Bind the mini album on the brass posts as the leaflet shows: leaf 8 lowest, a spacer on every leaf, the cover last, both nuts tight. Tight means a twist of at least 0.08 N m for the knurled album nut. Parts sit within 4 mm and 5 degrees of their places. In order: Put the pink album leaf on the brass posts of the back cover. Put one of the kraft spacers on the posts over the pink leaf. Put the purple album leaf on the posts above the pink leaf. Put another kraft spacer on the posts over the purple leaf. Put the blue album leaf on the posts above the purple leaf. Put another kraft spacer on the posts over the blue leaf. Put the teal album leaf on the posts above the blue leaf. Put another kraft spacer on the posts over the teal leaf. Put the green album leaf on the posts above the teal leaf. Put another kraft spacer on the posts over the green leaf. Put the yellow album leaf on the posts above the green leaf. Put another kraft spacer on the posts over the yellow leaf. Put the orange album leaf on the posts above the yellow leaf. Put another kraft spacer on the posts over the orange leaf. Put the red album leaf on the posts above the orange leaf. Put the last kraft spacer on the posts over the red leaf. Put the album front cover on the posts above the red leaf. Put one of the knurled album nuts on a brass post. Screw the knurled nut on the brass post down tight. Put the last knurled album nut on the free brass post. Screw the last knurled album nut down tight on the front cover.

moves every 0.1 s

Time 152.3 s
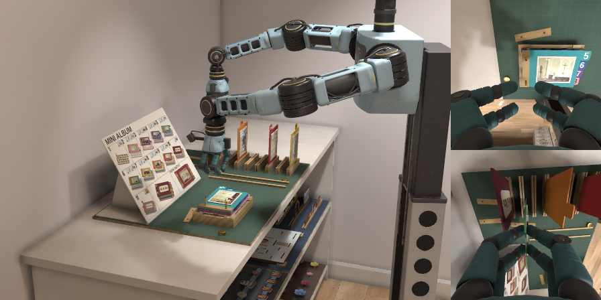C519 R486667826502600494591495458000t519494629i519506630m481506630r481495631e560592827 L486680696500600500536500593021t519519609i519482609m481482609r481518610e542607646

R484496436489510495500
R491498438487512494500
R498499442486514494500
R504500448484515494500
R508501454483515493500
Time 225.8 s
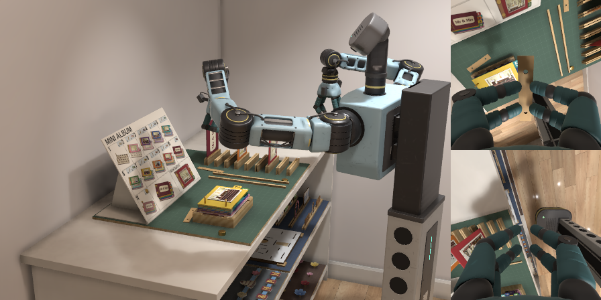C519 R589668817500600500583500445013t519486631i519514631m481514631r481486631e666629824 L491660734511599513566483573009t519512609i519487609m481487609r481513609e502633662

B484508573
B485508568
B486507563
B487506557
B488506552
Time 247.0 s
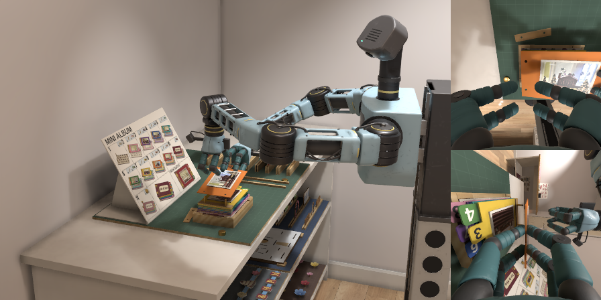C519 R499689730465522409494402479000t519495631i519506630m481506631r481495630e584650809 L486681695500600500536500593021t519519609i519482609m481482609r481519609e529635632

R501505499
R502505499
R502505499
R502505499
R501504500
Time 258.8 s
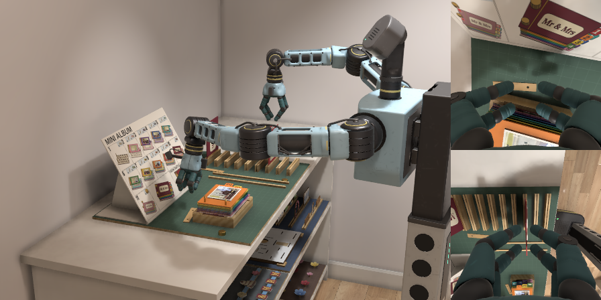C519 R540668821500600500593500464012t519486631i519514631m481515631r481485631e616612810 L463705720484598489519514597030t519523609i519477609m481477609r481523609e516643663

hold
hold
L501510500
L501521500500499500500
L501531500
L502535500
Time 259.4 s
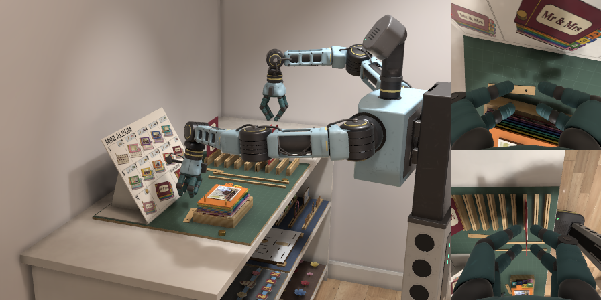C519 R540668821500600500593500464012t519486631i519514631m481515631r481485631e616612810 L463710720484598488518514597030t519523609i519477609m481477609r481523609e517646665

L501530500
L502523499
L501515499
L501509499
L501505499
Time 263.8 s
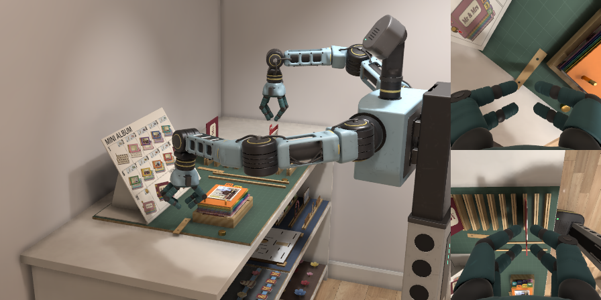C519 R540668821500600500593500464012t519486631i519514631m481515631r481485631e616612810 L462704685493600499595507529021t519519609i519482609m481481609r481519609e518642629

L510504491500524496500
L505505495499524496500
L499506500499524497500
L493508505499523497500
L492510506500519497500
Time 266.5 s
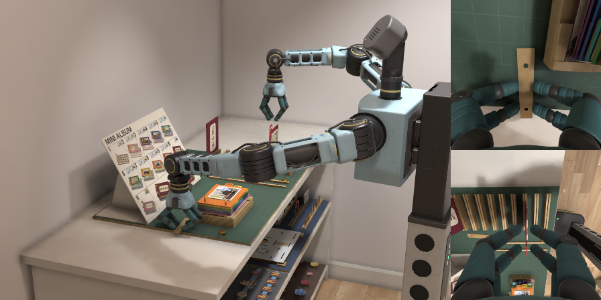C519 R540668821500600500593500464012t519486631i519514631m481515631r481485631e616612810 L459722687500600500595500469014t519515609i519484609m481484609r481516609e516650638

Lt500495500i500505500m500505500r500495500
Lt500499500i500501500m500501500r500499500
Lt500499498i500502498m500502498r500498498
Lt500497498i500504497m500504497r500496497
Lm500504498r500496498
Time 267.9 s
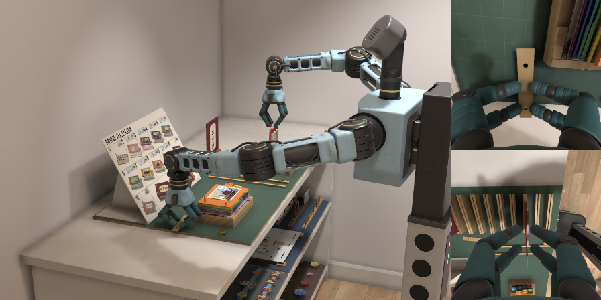C519 R540675821500600500593499464012t519486631i519514631m481515631r481485631e616615811 L459719687500600500596500471009t519512609i519487609m481487609r481513609e516649637

R502518499t500504500i500496500m500495500r500505500 L508468501501485498500
R501511499 L512469502501480497500
Rt500504500i500496500m500495500r500505500 L516473504501477497500
R501501500t500504500i500495500m500495500r500505500 L518477504501476497500e500489493
Rt500504500m500495500r500505500 L519479505501476497500
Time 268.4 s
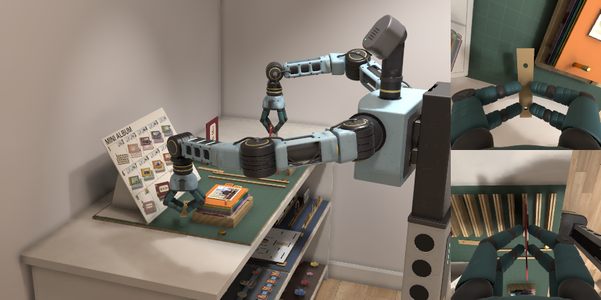C519 R540680821500600500593500464003t519490631i519510631m481509631r481491631e616617812 L464707688503600502600497499009t519512609i519487609m481487609r481513609e517644633

Rt500504500i500495500m500495500r500505500 L519481504501476497500
Rt500501500i500499500m500499500r500501500 L519482505502476497500
Rt500509495i500485492m500484491r500516492 L519484505502476497500
Rt500519489i500471481m500470480r500529480 L519485505502476497500
Rt500525483i500463471m500462470r500537470 L519487504501477496500
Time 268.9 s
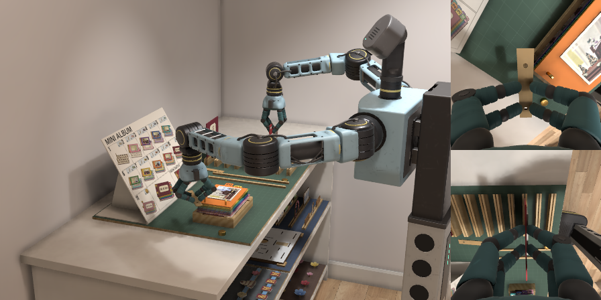C519 R540680821500600500593500464000t519494630i519506630m481506631r481494631e616617812 L471700690505600506594493534009t519512609i519487609m481487609r481513609e518641628

Rt500523484i500465472m500464471r500536471 L519488504501477496500
Rt500523485r500535472 L519490504501476497500
L518491505501476497500
Rt500522486 L519492505502476497500
L519494505502476497500
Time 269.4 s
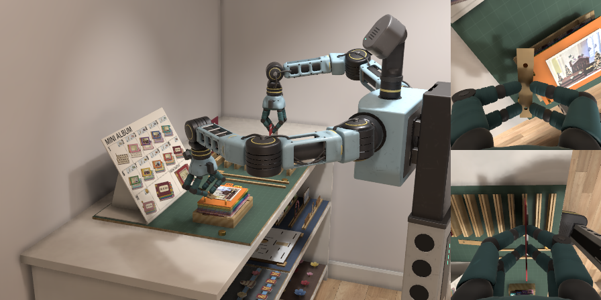C519 R540680821500600500593500464000t519495629i519506630m481506630r481495630e616617812 L479695692507599510576489564009t519512609i519487609m481487609r481513609e519640624

L519496504502476497500
L519497504501476497500
L518498504501477497500
L517500504501477497500
L513506503501481497500
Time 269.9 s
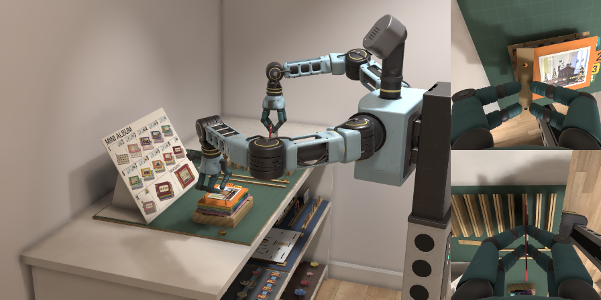C519 R540680821500600500593500464000t519495629i519506630m481506630r481495630e616617812 L486694694506599514548485586009t519512609i519487609m481487609r481513609e521640620

L508511501501485498500
L504510500501491498500
hold
hold
hold
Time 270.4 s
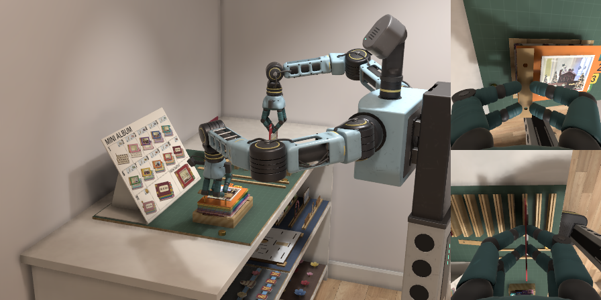C519 R540680821500600500593500464000t519495629i519506630m481506630r481494630e616617812 L488698695507598516535483592009t519512609i519487609m481487609r481513609e522642619

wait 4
L501501500
L501502500
L501504500
L501504500
L501505500500501501500
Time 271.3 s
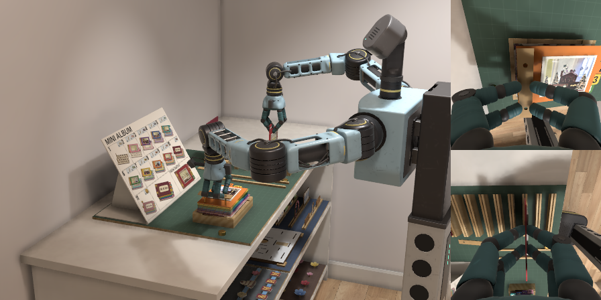C519 R540680821500600500593500464000t519495629i519506630m481506630r481494630e616617812 L488699695507599516535483592009t519512609i519487609m481487609r481513609e522642619

L501504500
L501504500
L501504500
L501504500
L502503500
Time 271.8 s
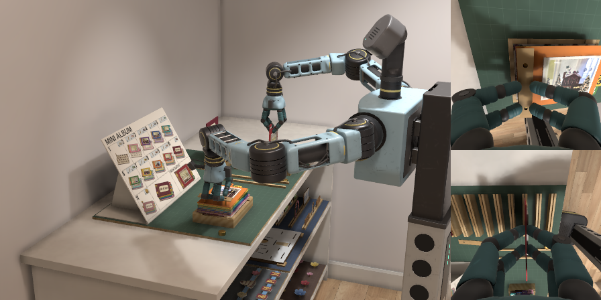C519 R540680821500600500593500464000t519495629i519506630m481506630r481494630e616617812 L488701695506599516536483592009t519512609i519487609m481487609r481513609e522643619

L502503500
L501503499
L500503499
L499503499
L500503499i500504499m500504497
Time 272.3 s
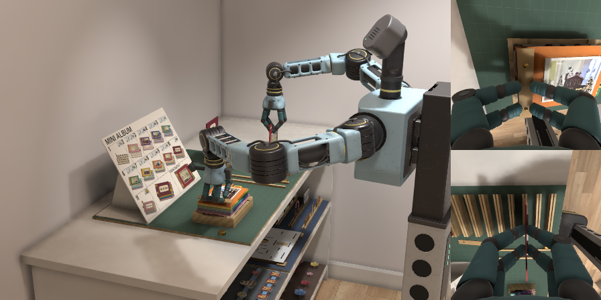C519 R540680821500600500593500464000t519495629i519506630m481506630r481495630e616617812 L488702695506599516536483592009t519512609i519487609m481487609r481513609e522643619

L502502499
L502502499
L501501500
L501501500
L502501500
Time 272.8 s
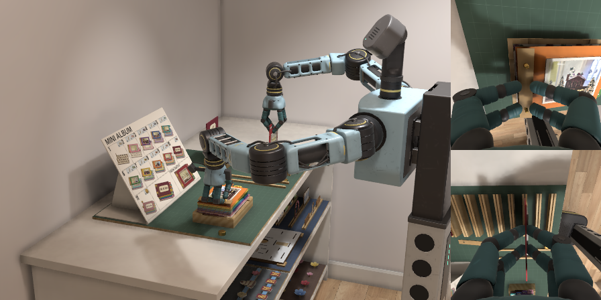C519 R540680821500600500593500464000t519495629i519506630m481506630r481494630e616617812 L488703695506599516536483592009t519513609i519487609m481487609r481513609e522643619

L502501500
L501501500
L501501499
Rt500521487m500464471r500536471
hold
hold
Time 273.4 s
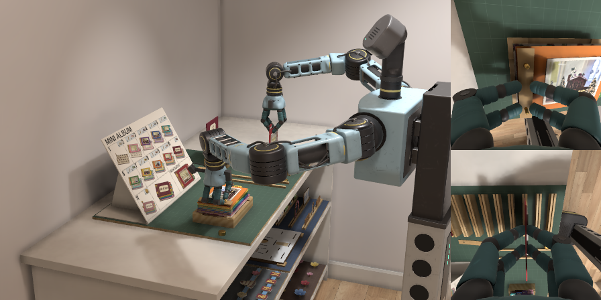C519 R540680821500600500593500464000t519495629i519506630m481506630r481495630e616617812 L488704695506599516536483592009t519513609i519487609m481487609r481513609e522643619

R501493499 L501501500497500501500
R501486499 L501503500494500503500
R501478499 L501504500491500504500e494496512
R501473498 L501504500490500504500
R498472490499501500500 L501503500491500504500
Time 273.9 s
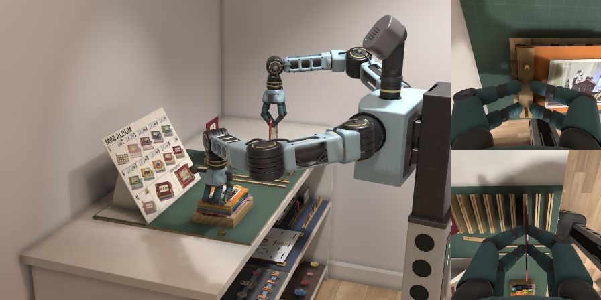C519 R540673821500600500593500464000t519494629i519506630m481506630r481495630e617615811 L488705695502600506537494593009t519513609i519487609m481487609r481513609e520643622

R493473479498503499500 L501502500492500504500t500498498i500503498m500503498r500497498
R487480462496505498500e481489486 Lt500499499i500501499m500501499r500499499
R481487449494506497500 L501501499t500501500i500499500m500499500r500501500
R478493441491508496500 Lt500504500i500496500m500497500r500504500
R477496439489510495500 Lt500506500i500494500m500494500r500506500
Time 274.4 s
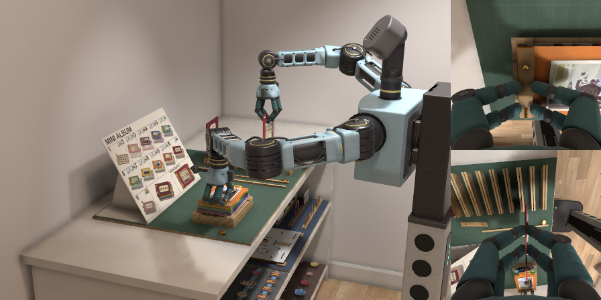C519 R533666803503600492590493456000t519494629i519506630m481506630r481495630e609611806 L488706695499600500537500593013t519515609i519485609m481486609r481515608e519642625

R478499444486513494500 Lm500496500
R480501449484514493500 L501498500i500497500m500497500
R482502457483515493500 L501489500
R484502462483515493500 L501477500
R486503467484515493500 L501463500
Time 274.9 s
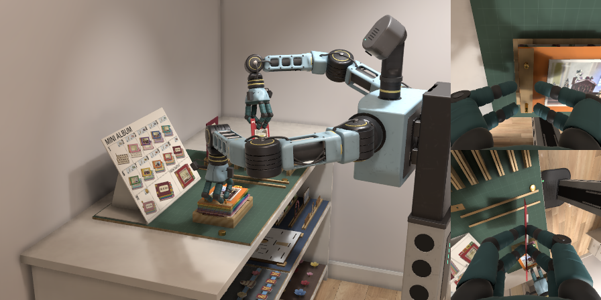C519 R524667782509594468577473443000t519494629i519506630m481506630r481495630e597615798 L488702695499600500537500593021t519519609i519481609m481482609r481519608e519641624

R487504470484515493500 L500454501
R488504472484516493500 L497451502
R488504473483516494500 L496454502499499499500
R488504474483516494500 L496462502r500500501
R489505475484515494500 L497472502
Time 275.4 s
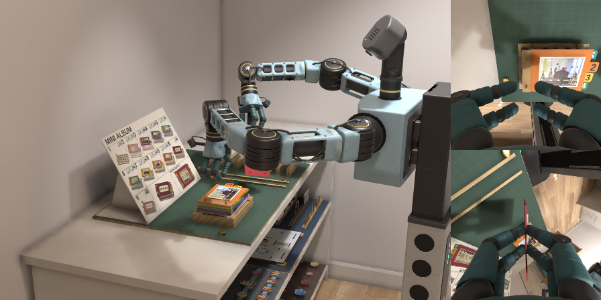C519 R518668770508583445559451436000t519494629i519506630m481506630r481495630e591622794 L486683695499600500536500593021t519519609i519481609m481482609r481519609e519636625

R489505475484515493500 L499484501
R490506475484515493500 L500492500
R490506475484515493500
R490507475484516493500 L501499500
R490508475483516493500
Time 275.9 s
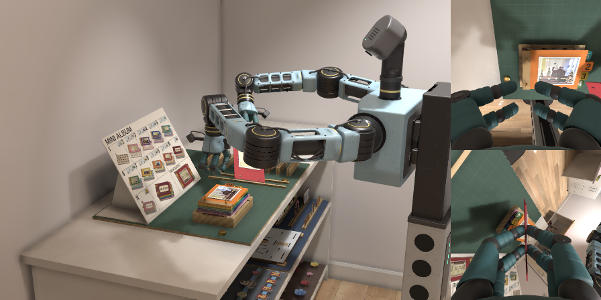C519 R512671758502567426538431438000t519495629i519506630m481506630r481495630e588629794 L486680695500600500536500593021t519519609i519481609m481482609r481519609e518635626

R490508475483516493500e499516502
R490509475483515493500
R491510476484515493500
R491511475484516494500
R491511476484516494500t500521488m500463470r500536470
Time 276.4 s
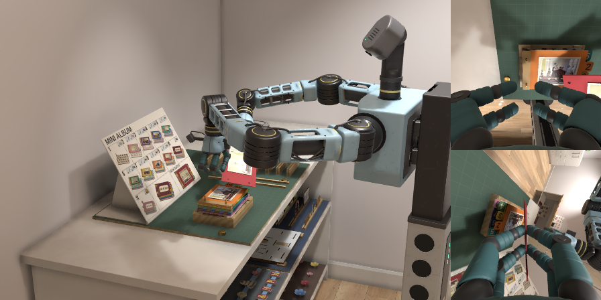C519 R507675747489548413518415451000t519495629i519506630m481506630r481495630e589636795 L486680695500600500536500593021t519519609i519481609m481482609r481519609e518635626

R491512476484516493500
R491513476484515493500
R491514475484515493500
R491515475484515494500
R492518474485515494500
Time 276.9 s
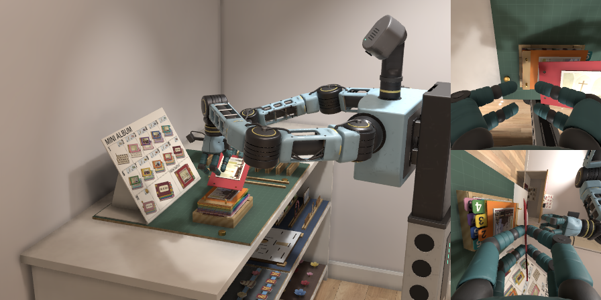C519 R502680737474529408499404471000t519494630i519506630m481506630r481495630e591645797 L486680695500600500536500593021t519519609i519481609m481482609r481519609e518635626

R492522474487513495500
R494521479491509497500
R497517485495505499500
hold
R501503497499501500500
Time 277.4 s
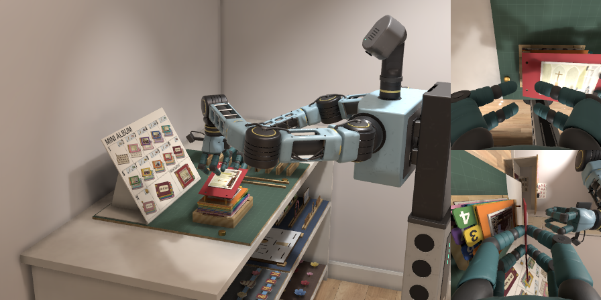C519 R499687729465520409493402481000t519494630i519506630m481506630r481495630e591654795 L486680695500600500536500593021t519519609i519481609m481482609r481519609e518635627

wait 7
R502500501 L502499501
hold
hold
hold
R502500500
R501502500
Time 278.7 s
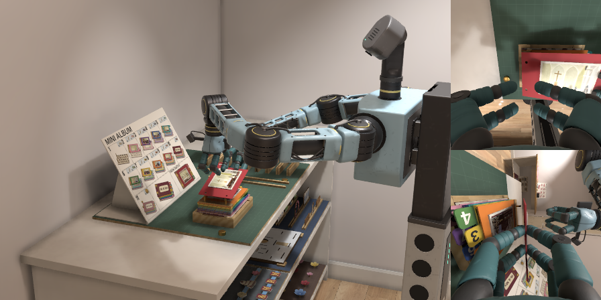C519 R499688730465520409493402481000t519494630i519506630m481506630r481495630e591654795 L486680696500600500536500593021t519519609i519481609m481482609r481519609e518635627

R501504500500501501500
R500504501499501501500
R500504501
R500504501
R502503500500500500500
